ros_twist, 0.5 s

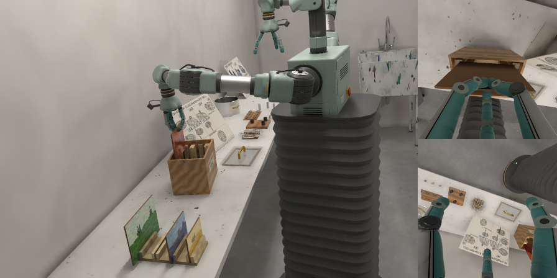R 371 -427 488, 0 0 -100, 0 100 0, 142, tips 0 -82 147, 71 41 147, -71 41 147. L 605 182 264, -5 -1 -100, 79 -61 -3, 0, tips 0 7 145, 6 -1 145, -9 -6 147. Base. Camera -354 1520 786, 48 -81 -34, -87 -47 -13

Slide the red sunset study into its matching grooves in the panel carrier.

right_twist: {linear: {x: 0.000, y: 0.000, z: 0.000}, angular: {x: 0.00, y: 0.00, z: 0.00}}
right_gripper: {position: 0.142}
right_thumb: {thumb_x: 0.000, thumb_y: 0.000, thumb_z: 0.000}
right_index: {index_x: 0.000, index_y: 0.000, index_z: 0.000}
right_middle: {middle_x: 0.000, middle_y: 0.000, middle_z: 0.000}
left_twist: {linear: {x: -0.001, y: -0.001, z: -0.038}, angular: {x: 0.00, y: 0.00, z: 0.00}}
left_gripper: {position: 0.021}
left_thumb: {thumb_x: 0.000, thumb_y: 0.000, thumb_z: 0.000}
left_index: {index_x: 0.000, index_y: 0.000, index_z: 0.000}
left_middle: {middle_x: 0.000, middle_y: 0.000, middle_z: 0.000}
cmd_vel: {linear: {x: 0.000, y: 0.000}, angular: {z: 0.000}}
